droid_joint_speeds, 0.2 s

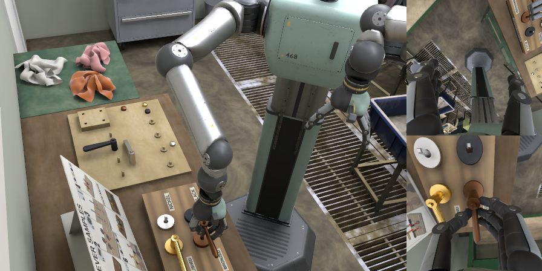R joints 90 22 -112 74 -69 6 17, 602 -159 123, -1 0 -100, -60 80 1, 6, tips 0 -12 145, 23 17 147, 0 12 147, -23 13 147. L joints 128 33 -96 126 -83 35 -87, 394 117 428, 0 0 -100, 0 -100 0, 126, tips 0 76 145, 23 -74 147, 0 -74 147, -23 -74 147. Torso joints 880. Base. Camera 1307 -10 1160, -71 -18 -68, -31 95 6

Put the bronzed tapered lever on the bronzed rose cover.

[-0.05, -0.02, -0.02, -0.05, 0.04, -0.02, -0.03, 1.00, 0.000, 0.000, 0.000, 0.000, 0.000, 0.000, 0.000, 0.000, 0.000, 0.000, 0.000, 0.000, 0.00, 0.00, 0.00, 0.00, 0.00, 0.00, 0.00, 0.00, 0.000, 0.000, 0.000, 0.000, 0.000, 0.000, 0.000, 0.000, 0.000, 0.000, 0.000, 0.000, 0.000, 0.000, 0.000, 0.00]
